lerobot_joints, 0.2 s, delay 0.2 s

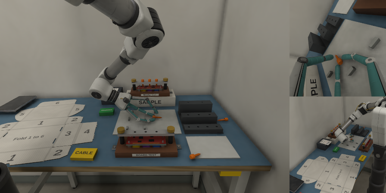R joints 66 32 -112 80 -142 102 148, 482 -394 18, 12 -84 -53, -8 52 -85, 28, tips 0 -21 200, 18 10 199, -18 10 199. Torso joints 530. Base. Camera -218 -435 435, 91 11 -41, 10 -99 -4
{"j1.pos": 65.8, "j2.pos": 31.6, "j3.pos": -112.1, "j4.pos": 79.6, "j5.pos": -142.1, "j6.pos": 101.9, "j7.pos": 148.2, "grip.pos": 16, "thumb_x.pos": 0.0, "thumb_y.pos": -20.7, "thumb_z.pos": 199.6, "index_x.pos": 17.7, "index_y.pos": 9.5, "index_z.pos": 199.3, "middle_x.pos": -17.6, "middle_y.pos": 9.6, "middle_z.pos": 199.3, "t1.pos": 529.8, "forward.pos": 0.0, "left.pos": 0.0, "turn_left.pos": 0.0}

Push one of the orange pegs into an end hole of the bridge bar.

{"j1.pos": 65.7, "j2.pos": 31.6, "j3.pos": -112.1, "j4.pos": 79.5, "j5.pos": -142.1, "j6.pos": 101.7, "j7.pos": 148.1, "grip.pos": 11, "thumb_x.pos": 0.0, "thumb_y.pos": -15.4, "thumb_z.pos": 199.7, "index_x.pos": 13.7, "index_y.pos": 8.2, "index_z.pos": 199.2, "middle_x.pos": -13.5, "middle_y.pos": 7.3, "middle_z.pos": 199.3, "t1.pos": 529.8, "forward.pos": 0.0, "left.pos": 0.1, "turn_left.pos": 0.0}
